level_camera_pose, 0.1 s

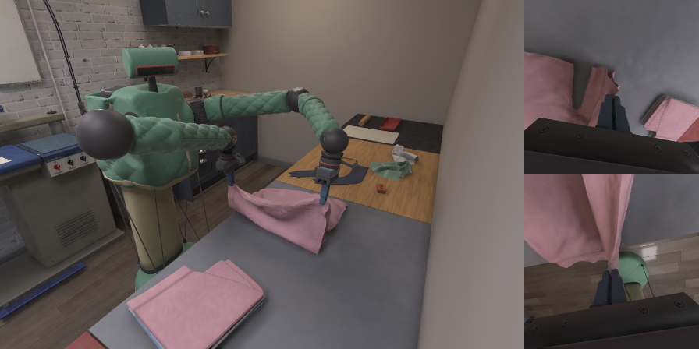R -132 562 1043, 5 100 8, -52 10 -85, 3. L 212 509 813, -11 98 -19, -50 -22 -84, 3. Base. Camera 709, 0 45 89, 100 0 0
R467640511505600508448510415003 L553627453489598481450478416003 B500500500

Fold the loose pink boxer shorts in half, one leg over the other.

R470640517502600503448503415000 L558626462486597478450474417000
